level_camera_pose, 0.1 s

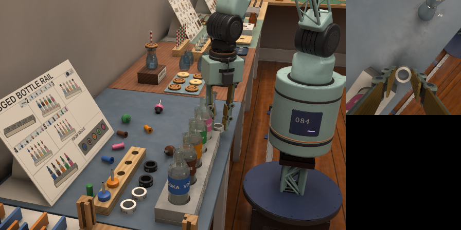R 158 615 1180, -1 100 0, 97 1 26, 40. Base. Camera 665, 0 44 90, 100 0 0
R540654545499600500597501526040 B500500500

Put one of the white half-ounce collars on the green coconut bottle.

R540642545500600500597500526028
